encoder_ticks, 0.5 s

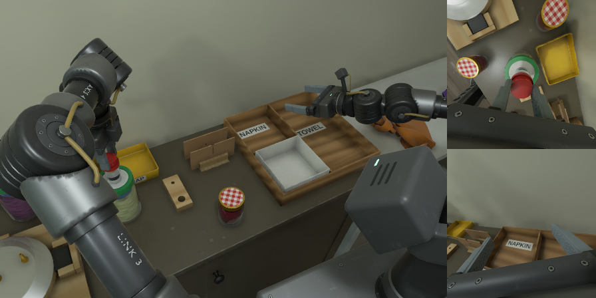R joints 100 61 -107 113 -12 -21 -81, 665 -269 191, 83 44 -34, 47 -88 0, 110. L joints 130 22 -135 74 -74 42 12, 604 313 224, 0 0 -100, 85 -52 0, 37. Torso joints 738. Base. Camera -11 300 855, 62 -29 -73, -40 -92 3
3182,2740,829,3331,1913,1805,1129,110,3523,2300,516,2894,1202,2525,2183,37,738,0,0,2048

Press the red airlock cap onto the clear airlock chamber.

3181,2740,828,3331,1914,1805,1128,110,3524,2298,515,2891,1200,2527,2181,56,738,0,0,2048
